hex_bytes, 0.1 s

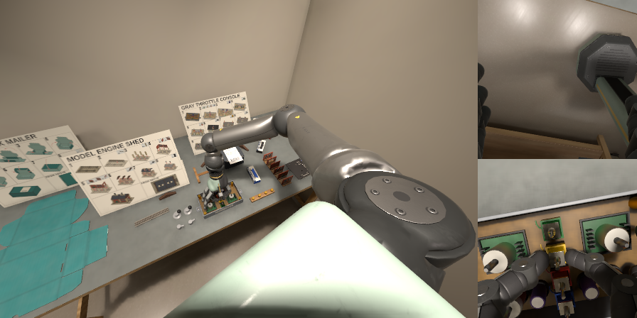R -89 706 364, 4 97 -22, -94 -4 -34, 13, tips 0 -17 144, 23 77 145, 0 14 146, -23 79 145. L -547 358 -134, 0 100 0, 82 0 57, 126, tips 0 76 145, 23 -74 147, 0 -74 147, -23 -74 147. Base. Head -34 49. Camera 741, 0 75 66, 100 0 0

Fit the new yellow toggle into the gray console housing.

800800800800800800D6880080080080080080080080E7FC800800800800800800800800800000800800800800800800800800800800800800800800800800800
